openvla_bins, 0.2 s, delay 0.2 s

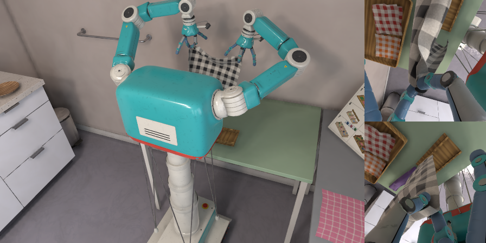R 289 -312 1389, -14 73 67, -44 56 -71, 0, tips 0 0 124, 76 0 122, 0 9 128, -75 0 122. L 49 -376 1414, 12 75 65, 64 44 -63, 0, tips 0 -5 113, 99 0 106, 0 -17 119, -96 0 108. Base. Camera 1095, -9 -78 -62

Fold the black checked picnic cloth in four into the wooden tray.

127 120 119 126 126 115 0 128 128 128 128 128 128 128 128 128 128 128 128 126 132 124 125 127 129 0 128 128 128 128 128 128 128 128 128 128 128 128 128 128 128
